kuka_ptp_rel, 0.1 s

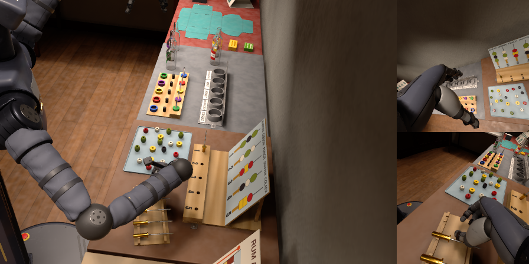R joints 41 50 -49 90 101 -80 -41, 443 -219 927, -40 7 -91, 27 96 -4, 11, tips 15 29 124, 15 66 125, 6 44 74, -10 41 66, -21 39 59. L joints 139 21 -88 80 100 -98 60, 491 54 1453, 0 0 -100, -100 0 0, 96, tips 15 12 123, 21 -106 124, 4 -106 125, -13 -107 122, -28 -104 102. Torso joints 772. Base. Camera 195 -1145 1977, 31 71 -64, 94 -33 9

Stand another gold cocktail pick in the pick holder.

R: PTP_REL {A1 -0.75, A2 0.17, A3 0.19, A4 -1.93, A5 2.40, A6 -2.08, A7 -1.76}
R: GRIP(11.0)
